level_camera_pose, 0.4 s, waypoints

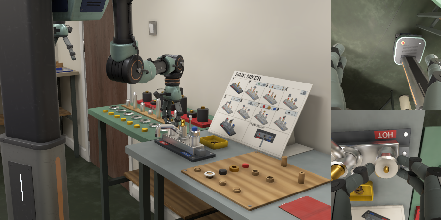R 28 441 1592, 1 100 0, -55 0 84, 35, tips 0 -27 146, 12 25 147, -12 25 147. L -475 209 1870, 0 100 0, 87 0 -50, 126, tips 0 75 145, 12 -74 147, -12 -74 147. Base. Camera 531, 0 24 97, 100 0 0
R507610648501600500445500584035t500500500i500500500m500500500 L381552717500600500587500450126t500500500i500500500m500500500 B500500500

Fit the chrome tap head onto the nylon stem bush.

R507605648500600500445500584045t500496500i500505500m500506500 L381552718500600500587500450126
